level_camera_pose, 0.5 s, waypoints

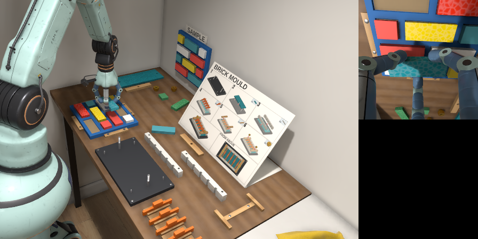R -224 757 1140, 0 100 0, -12 0 99, 42, tips 0 -28 146, 24 13 146, -28 16 147. Base. Camera 844, 5 58 81, 100 -9 0
R444689535500600500488500599042t500500500i500500500m500500500 B500500500

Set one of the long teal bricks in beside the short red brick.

R430696516500600500493500600027t500503499i496500500m507495498
